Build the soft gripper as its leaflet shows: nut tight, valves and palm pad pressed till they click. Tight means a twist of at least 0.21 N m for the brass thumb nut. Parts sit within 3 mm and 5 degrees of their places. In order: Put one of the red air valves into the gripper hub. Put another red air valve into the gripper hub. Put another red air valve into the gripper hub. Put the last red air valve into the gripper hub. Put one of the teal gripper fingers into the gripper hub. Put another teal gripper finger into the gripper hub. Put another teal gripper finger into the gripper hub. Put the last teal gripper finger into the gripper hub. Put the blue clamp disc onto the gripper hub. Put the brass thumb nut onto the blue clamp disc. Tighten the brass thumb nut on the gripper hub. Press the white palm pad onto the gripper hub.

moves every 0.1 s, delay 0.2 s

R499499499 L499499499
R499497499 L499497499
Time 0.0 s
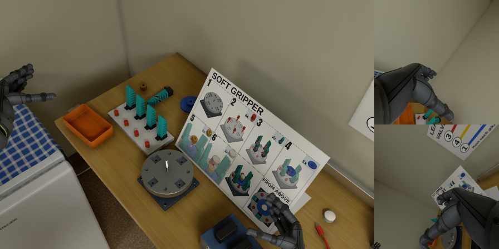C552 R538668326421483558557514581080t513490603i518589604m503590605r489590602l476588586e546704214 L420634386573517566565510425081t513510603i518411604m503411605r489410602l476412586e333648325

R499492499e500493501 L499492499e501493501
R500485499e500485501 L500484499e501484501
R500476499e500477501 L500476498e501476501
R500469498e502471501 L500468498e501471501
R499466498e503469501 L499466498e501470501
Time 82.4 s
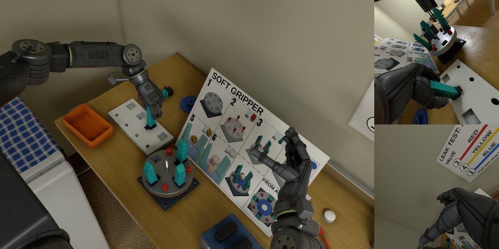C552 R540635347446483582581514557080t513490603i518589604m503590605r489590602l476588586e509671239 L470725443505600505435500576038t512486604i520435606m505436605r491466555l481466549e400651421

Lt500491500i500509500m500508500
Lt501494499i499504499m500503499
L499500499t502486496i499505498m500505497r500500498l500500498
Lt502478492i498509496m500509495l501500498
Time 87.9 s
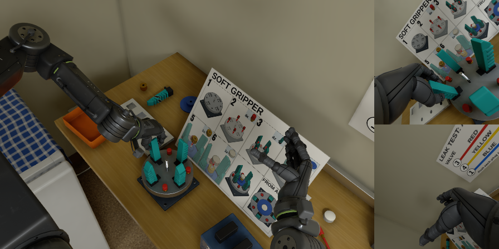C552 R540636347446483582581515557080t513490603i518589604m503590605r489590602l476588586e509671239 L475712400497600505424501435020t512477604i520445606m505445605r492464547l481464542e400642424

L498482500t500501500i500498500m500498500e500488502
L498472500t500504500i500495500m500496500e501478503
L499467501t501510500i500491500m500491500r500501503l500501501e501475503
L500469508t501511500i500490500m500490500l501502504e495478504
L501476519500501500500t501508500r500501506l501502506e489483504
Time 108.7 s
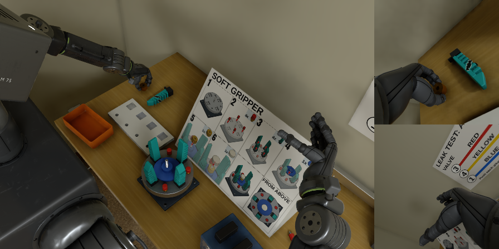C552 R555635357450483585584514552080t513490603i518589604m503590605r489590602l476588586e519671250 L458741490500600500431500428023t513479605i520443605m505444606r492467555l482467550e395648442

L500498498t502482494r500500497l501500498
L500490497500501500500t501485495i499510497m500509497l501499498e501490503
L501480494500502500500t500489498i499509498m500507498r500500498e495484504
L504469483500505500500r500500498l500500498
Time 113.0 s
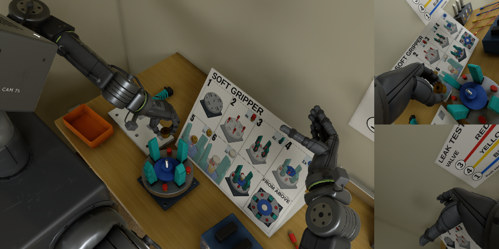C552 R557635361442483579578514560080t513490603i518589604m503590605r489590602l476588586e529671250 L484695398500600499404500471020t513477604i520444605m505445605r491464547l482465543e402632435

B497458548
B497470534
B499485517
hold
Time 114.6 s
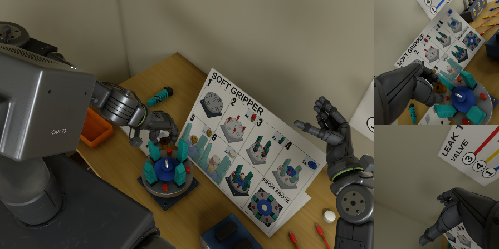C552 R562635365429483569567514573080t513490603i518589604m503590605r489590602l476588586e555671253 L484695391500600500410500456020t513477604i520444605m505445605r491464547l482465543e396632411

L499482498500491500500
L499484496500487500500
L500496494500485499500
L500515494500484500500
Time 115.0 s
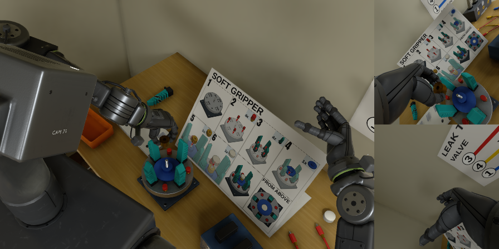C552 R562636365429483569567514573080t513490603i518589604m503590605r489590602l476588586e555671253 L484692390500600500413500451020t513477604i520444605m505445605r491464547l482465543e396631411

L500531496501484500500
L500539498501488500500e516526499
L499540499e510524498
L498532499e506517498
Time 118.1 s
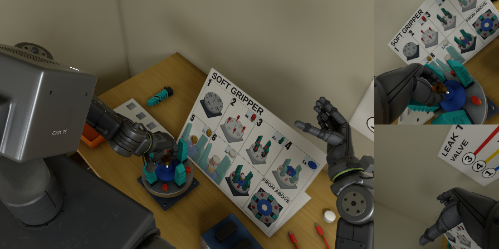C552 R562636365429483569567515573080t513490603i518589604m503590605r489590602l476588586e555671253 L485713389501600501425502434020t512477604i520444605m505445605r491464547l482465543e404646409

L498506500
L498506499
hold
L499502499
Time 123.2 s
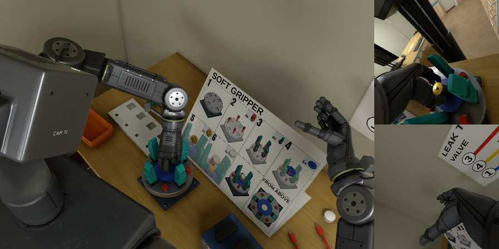C552 R562636365429483569567514573080t513490603i518589604m503590605r489590602l476588586e555671253 L485717389502600501517499599027t512481604i520441605m505442605r491464547l482465543e424641409

Lr500500504l500501504
Lm500499500r500500502
Lr500500502l501500501
Ll501500501
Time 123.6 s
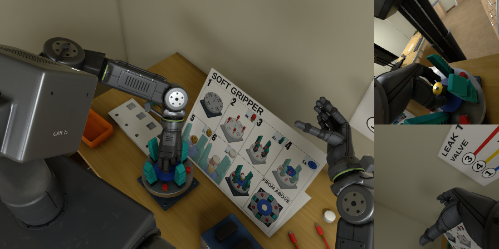C552 R562636365429483569567514573080t513490603i518589604m503590605r489590602l476588586e555671253 L485717389502600501517499599032t512483604i520439605m505439605r491466551l482467547e424641409

hold
Lr500500502l500500501
Li500499500l500500501
Ll500500501
Lr500500501l500500501
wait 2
L498500499501497500500l501500501
L497500500501492501500
L497499500501485501500
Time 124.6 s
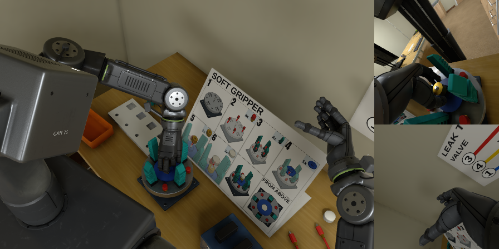C552 R562636365429483569567514573080t513490603i518589604m503590605r489590602l476588586e555671253 L485717389502600501517499599033t512484604i520438605m505438605r491466555l482467549e424641409

L497499500500477500500
L498499500499463499500e471497505
L498500499499450499500
L498499500499440499500
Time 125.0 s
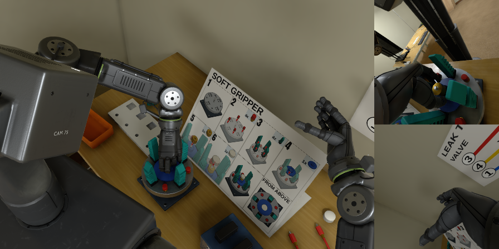C552 R562636365429483569567514573080t513490603i518589604m503590605r489590602l476588586e555671253 L485717389501600502500498600033t512484604i520438605m505438605r491466555l482467550e421641409

L498499499499436499500e460485504
L498498499499441498500
L499499499499448497500
L499499499499455497500
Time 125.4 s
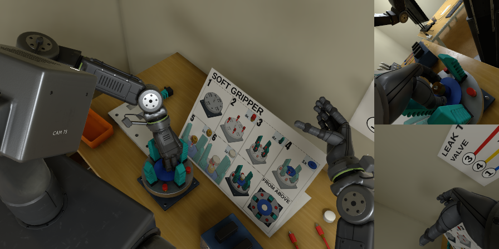C552 R562635365429483569567514573080t513490603i518589604m503590605r489590602l476588586e555671253 L484717389500600503441497581033t512484604i520438605m505438605r491466555l482467550e409639411

L499499498499459498500e489490500
L499498496498460498500
L499498496498460498500
L499498499499455498500
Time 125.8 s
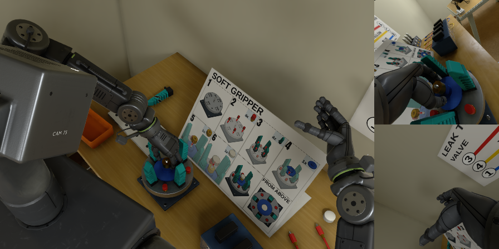C552 R562636365429483569567514573080t513490603i518589604m503590605r489590602l476588586e555671253 L484717389500600503410499543033t512484604i520438605m505438605r491466555l482467550e405631412

L499499501500447498500
L500499503501439498500
L501498503501434497500e502549486
L501497502501441497500e514535491
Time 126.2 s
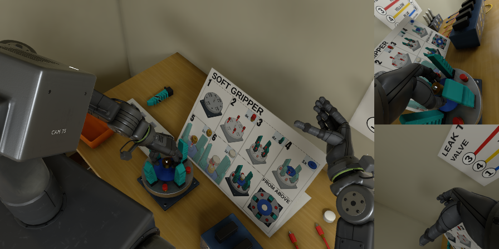C552 R562635365429483569567514573080t513490603i518589604m503590605r489590602l476588586e555671253 L484717388499600501400499495033t512484604i520438605m505438605r491466555l482467550e396643409

L500497501501460497500
hold
hold
hold
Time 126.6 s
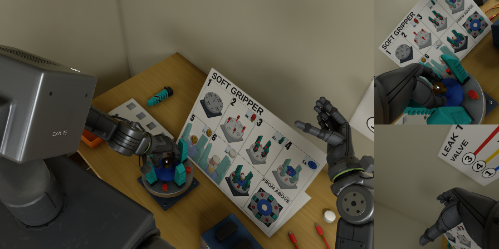C552 R562636365429483569567514573080t513490603i518589604m503590605r489590602l476588586e555671253 L485717389501600501419502441033t512484604i520438605m505438605r491466555l482467550e397656406

hold
hold
L500500500499501501500t501496500i500504500m500505500
L501500500499502502500t501490500i500509500m500510500
L501500500499506502500t501497500i500500501m500501500
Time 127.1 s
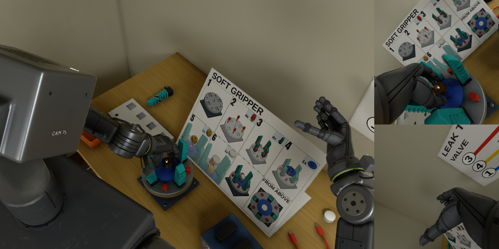C552 R562635365429483569567514573080t513490603i518589604m503590605r489590602l476588586e555671253 L484717389501600502421502439033t512484604i520438605m505438605r491466555l482467550e398657405

L500500499499513501500t501491499i500503500m500503499r500500499l500500499
L499500499499530501500t501485496i499505499m500505498r500500497l500500498
L498500499499548501500t502482495i499508498m500508497e488468509
L498500499499562500500t502482494i499507498l501500498
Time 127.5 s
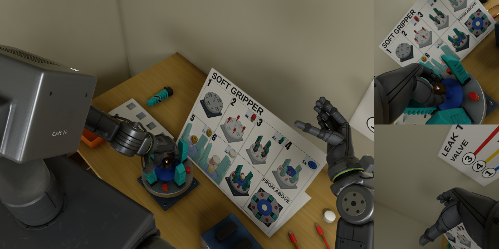C552 R562636365429483569567514573080t513490603i518589604m503590605r489590602l476588586e555671253 L485717389500600501418500443025t513479604i520441605m505443605r491466555l482467550e398656406

L499500498499566499500i499508498m500508497r500500498l501500498
L499499499499560499500t502482494i499510497m499511496r500500498
L499499501500552498500r500500498l500500498e529453510
L500499501500545499500r500500498l500500498e520484504
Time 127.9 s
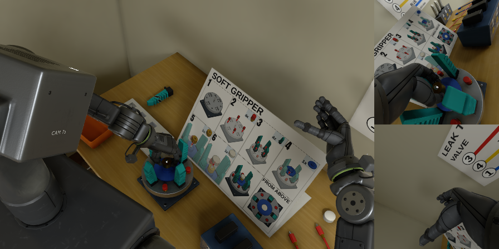C552 R562636366429483569567515573080t513490603i518589604m503590605r489590602l476588586e555671253 L484717388498600500400498497020t512476604i519443605m505443604r491466552l483467547e396644409

L500499501500548499500
L499499500499556500500m501510497r500499498l500499498
L499499499498565499500
L499499499497569499500
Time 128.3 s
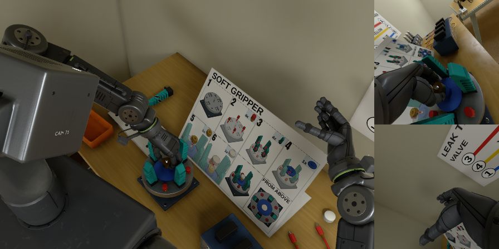C552 R562636365429483569567514573080t513490603i518589604m503590605r489590602l476588586e555671253 L485717389498600502413498550019t514476604i520443605m504445604r492466550l482467545e403635411

L499499498497571499500e551511495
L498499498498570500500t500482494r500499499l500499499e558502493
L498499498499556500500
Le533495495
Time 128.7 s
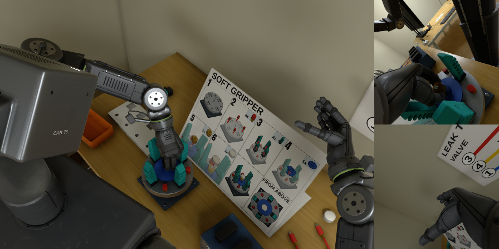C552 R562636365429483569567515573080t513490603i518589604m503590605r489590602l476588586e555671253 L485717389500600501466499594020t514476604i520443605m505444605r492465548l482466544e413643410

L498499499500516500500
hold
L497499499
hold
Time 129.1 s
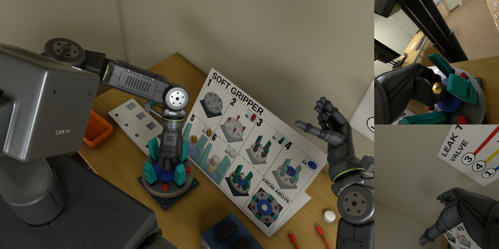C552 R562636365429483569567515573080t513490603i518589604m503590605r489590602l476588586e555671253 L485717389500600500514500599020t513476604i520444605m505445605r492464547l482465543e425642409

Lt501483495i499508498m499509497
L498499499501498500500t500492498i500504499m500504498
L498499499501495500500t500501500i500499500m500499500
L498499499500488500500
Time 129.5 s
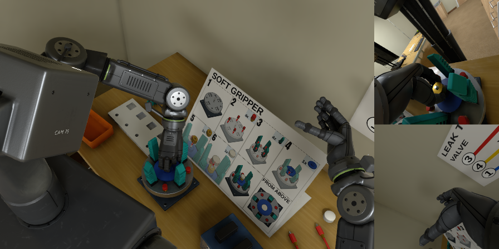C552 R562636365429483569567515573080t513490603i518589604m503590605r489590602l476588586e555671253 L485717389500600500516500599020t513477604i520444605m505445605r492464547l482465543e425641409

L498499500500480500500t500501500i500498500m500498500
L498500500500467500500t500501500i500497500m500498500
L498500500500453500500t501503500i500496500m500496500e464496506
L498500500500442500500i500498500
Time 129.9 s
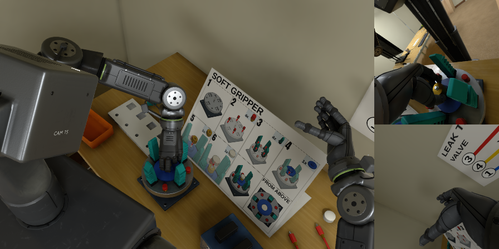C552 R562636365429483569567514573080t513490603i518589604m503590605r489590602l476588586e555671253 L485717389500600500502500600025t512479604i520442605m505443605r492464547l482465543e423641409

L498499500500436499500t501503500m500497500r500500501l500500501
L498498499500439499500t500502500i500499500m500498500l500501503e465480504
L499498499500445498500r500502505l500501502
L499498499500452498500r500501503l501502504
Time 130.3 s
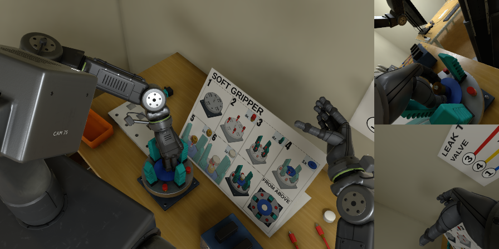C552 R562635365429483569567514573080t513490603i518589604m503590605r489590602l476588586e555671253 L485718389498600501445498583031t513482604i520439605m505439605r492464548l482465543e411639411

Re500500501 L499498498499457498500l500500503e498473501
L499498496499461499500r500500502e485501499
L499498495498463499500l500500501e476522497
L499499498499462499500l500500501
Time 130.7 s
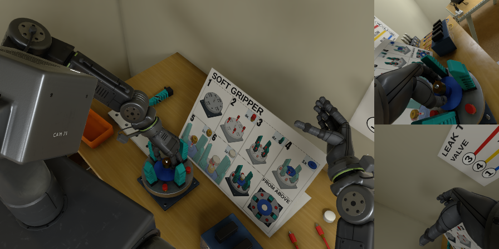C552 R562635365429483569567514573080t513490603i518589604m503590605r489590602l476588586e555671253 L485717389499600502410498544033t513483604i520438605m505438605r492465551l482466547e406630412

L499499501501455499500r500500502
L500499502501446499500l500500501
L500498503502438498500r500500502
L501498503502435498500l501501501e508543489
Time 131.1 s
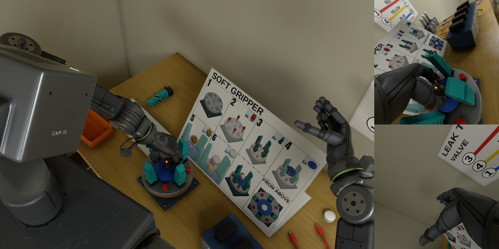C552 R562635365429483569567514573080t513490603i518589604m503590605r489590602l476588586e555671253 L484717388498600499400498503033t513483604i520438605m505438605r492466554l481466549e399639410

L501498502502450498500l501501501
L500498500502469498500
hold
hold
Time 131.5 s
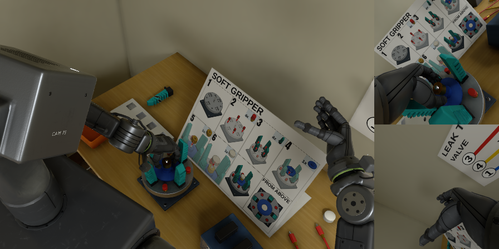C552 R562635365429483569567514573080t513490603i518589604m503590605r489590602l476588586e555671253 L485717389499600499417499444033t513483604i520438605m505438605r492466555l482467550e398653407

hold
hold
L499500500500501500500t500498500i500501500m500502500
L500500500499503500500t500495500i500507500m500508500
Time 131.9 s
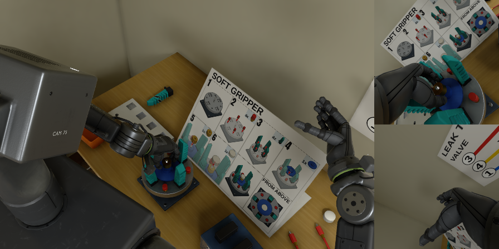C552 R562635365429483569567514573080t513490603i518589604m503590605r489590602l476588586e555671253 L485717389500600500421500438033t513483604i520438605m505438605r492466555l482467550e399655406

L500500500499507500500i500509500m500505500
L499499500500514500500t500496500i500504500m500505500e494488504
L498500499500531500500t500501500i500502500m500504500
L498500499500548501500t500493498i499502499m500503499
L498500498499561500500t501485496i499507498m500506497r500500497l500500498e500453512
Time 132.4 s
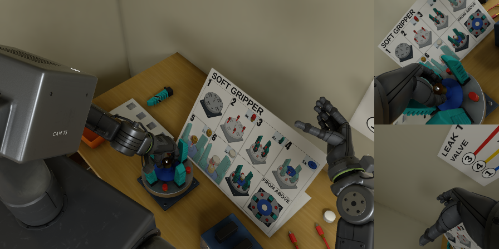C552 R562636365429483569567514573080t513490603i518589604m503590605r489590602l476588586e555671253 L485717389500600500417500444023t513480605i520444605m505444605r492466555l482467550e399654406

L498500497498565500500t501480494i499510497m500509496
L498499498498557498500m500510496l501500498
Re501499502 L498498500499545498500t504483495r500500498l501499498e543438508
L499498502500535498500t507483495m500511496r500500498e528467504
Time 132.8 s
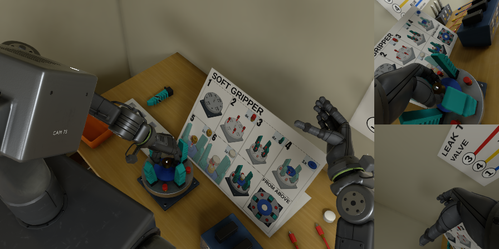C552 R562636366429483569567515573080t513490603i518589604m503590605r489590602l476588586e555671253 L485718388498600500400498498020t511477604i520444605m505444605r492466553l482467548e398642410

L500498502501530499500r500500498l500500498
L499498501501535500500i498509497r500500498l500500498
L498499500500547500500
L498499500499559499500t501482494i498510497m500509497r500500498l500500498
